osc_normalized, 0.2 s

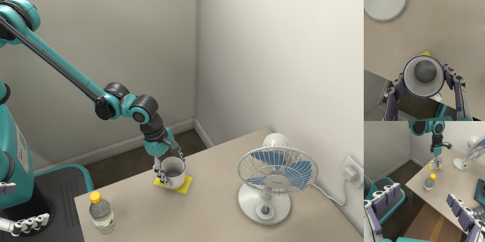R 189 -427 927, 64 36 -68, 50 -86 2, 116. L 568 -327 704, 21 -30 -93, -82 -58 0, 74. Camera 377 -906 1590, 25 64 -73, 93 -37 -1

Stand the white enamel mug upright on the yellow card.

[0.000, 0.000, 0.000, 0.000, 0.000, 0.000, -1.00, -0.002, 0.005, -0.004, 0.000, 0.000, 0.000, -0.11]
